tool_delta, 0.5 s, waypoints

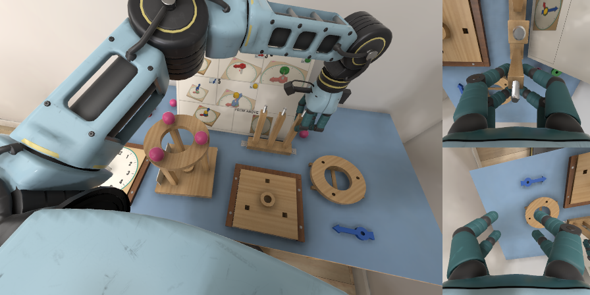R 441 275 82, 0 100 0, -93 0 36, 55, tips 19 -36 131, 19 36 131, -19 36 131, -19 -36 131. L 232 374 307, 0 100 0, 19 0 98, 11, tips 19 14 130, 19 -14 131, -19 -5 127, -19 5 127. Head 21 58. Camera 518, 0 85 53, 100 0 0

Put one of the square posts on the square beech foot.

R500500500500500500499t500500500i500500500m500500500r500500500 L500420464501500501489t500479490i500533480m500522486r500478486
